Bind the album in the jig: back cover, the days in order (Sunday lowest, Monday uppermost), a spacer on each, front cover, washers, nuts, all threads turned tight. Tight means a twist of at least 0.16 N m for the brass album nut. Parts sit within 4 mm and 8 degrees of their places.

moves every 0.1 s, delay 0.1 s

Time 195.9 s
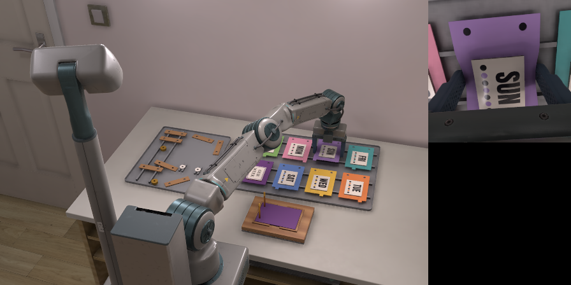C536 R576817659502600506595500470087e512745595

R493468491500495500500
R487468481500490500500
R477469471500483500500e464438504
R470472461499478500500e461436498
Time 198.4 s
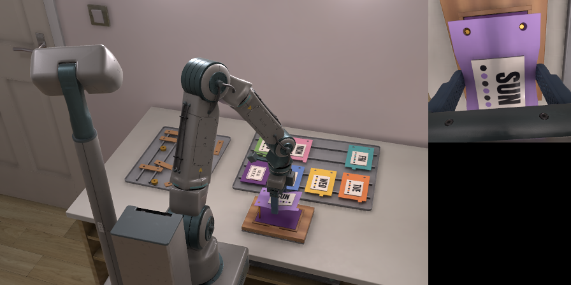C536 R525798578500600500535500594087e476670553

R500504499
R499507500
R500512500
R501518500
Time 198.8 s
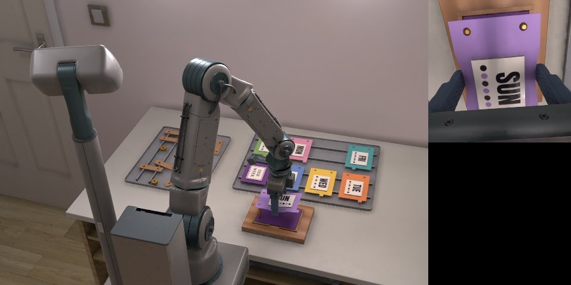C536 R525800578501600501534499594087e477670553

R500522499500500499500
R500524500
R500520500499500499500
R500514500
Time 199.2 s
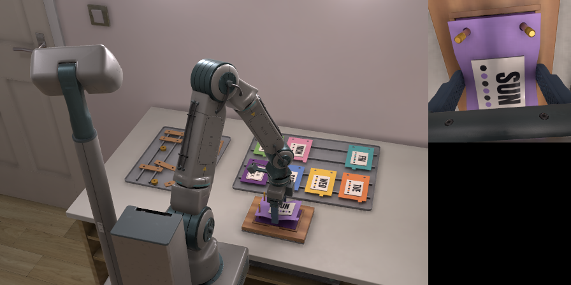C536 R525809578502600501534499594087e482674559

R500507501
hold
hold
hold
R500500500500500500510
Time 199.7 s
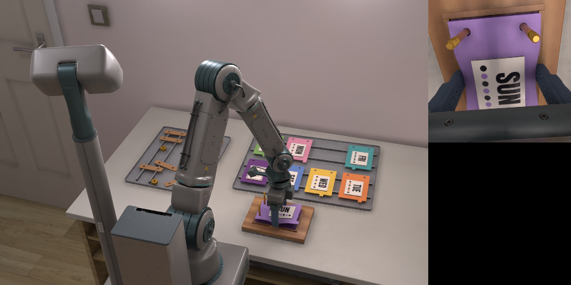C536 R525812578502600500534499594087e484676562

hold
hold
hold
R500498500
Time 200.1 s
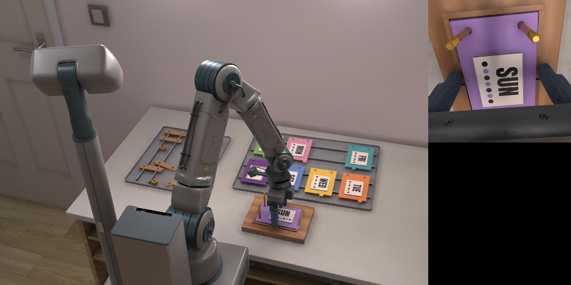C536 R525812578502600500534499594097e484676562

R500489499
R500477500
R499463500
R497456502
